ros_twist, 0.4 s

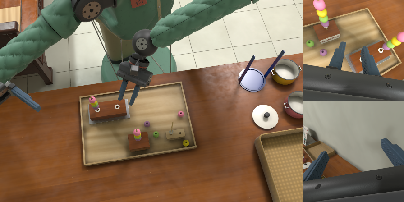R 562 -606 488, 93 37 -7, 38 -92 14, 110. L 492 -321 142, 36 -65 -67, -87 -49 0, 33. Camera 886 -469 1048, -34 22 -91, 56 83 -1

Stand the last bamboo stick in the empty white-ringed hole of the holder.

right_twist: {linear: {x: 0.000, y: 0.000, z: 0.000}, angular: {x: 0.00, y: 0.00, z: 0.00}}
right_gripper: {position: 0.110}
left_twist: {linear: {x: 0.184, y: 0.139, z: -0.052}, angular: {x: -0.03, y: -0.03, z: 0.30}}
left_gripper: {position: 0.033}
